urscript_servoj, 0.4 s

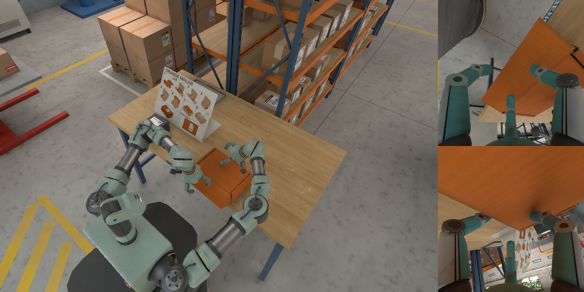R joints 100 14 -95 56 -74 80 77, 630 36 897, 2 62 -78, -47 69 55, 74, tips 0 -45 147, 37 24 147, -39 22 147. L joints 102 23 -77 122 -125 119 120, 409 40 901, 22 -8 -97, 48 88 4, 73, tips 0 45 147, 39 -23 147, -38 -22 147. Torso joints 175. Base. Camera -33 -445 1952, 50 41 -76, 65 -76 1
servoj([1.7489, 0.2434, -1.6547, 0.9817, -1.2906, 1.3911, 1.3372]) # right
rq_move(123) # right
set_thumb([0.000, -0.045, 0.147]) # right
set_index([0.037, 0.024, 0.147]) # right
set_middle([-0.039, 0.022, 0.147]) # right
servoj([1.7850, 0.3976, -1.3471, 2.1251, -2.1897, 2.0846, 2.1025]) # left
rq_move(123) # left
set_thumb([0.000, 0.045, 0.147]) # left
set_index([0.039, -0.023, 0.147]) # left
set_middle([-0.038, -0.022, 0.147]) # left
set_torso([0.175])
set_base([0.000, 0.000, 0.0000])

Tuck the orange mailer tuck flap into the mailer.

servoj([1.7466, 0.2496, -1.6573, 1.0015, -1.2967, 1.3774, 1.3489]) # right
rq_move(111) # right
set_index([0.051, 0.021, 0.147]) # right
set_middle([-0.039, 0.023, 0.147]) # right
servoj([1.7336, 0.3025, -1.4506, 2.0759, -2.2569, 2.0522, 2.0913]) # left
rq_move(122) # left
set_index([0.039, -0.023, 0.146]) # left
set_middle([-0.039, -0.023, 0.146]) # left
set_base([0.000, 0.000, -0.0002])
